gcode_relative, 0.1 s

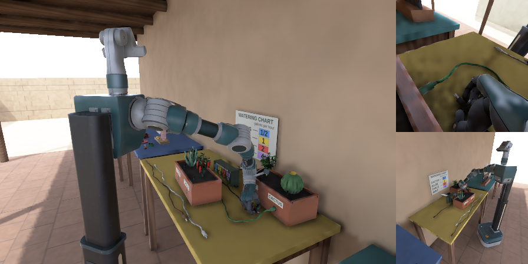R 370 -509 -2, -5 -41 -91, -94 34 -10, 16, tips 17 25 106, 17 69 107, 6 43 74, -10 40 66, -22 39 60. Base. Camera -608 -580 626, 91 35 -23, 36 -93 -1

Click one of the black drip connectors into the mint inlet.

G91 G1 X0.0 Y0.0 Z0.0 A0.0 B0.0 C0.0 S16.9
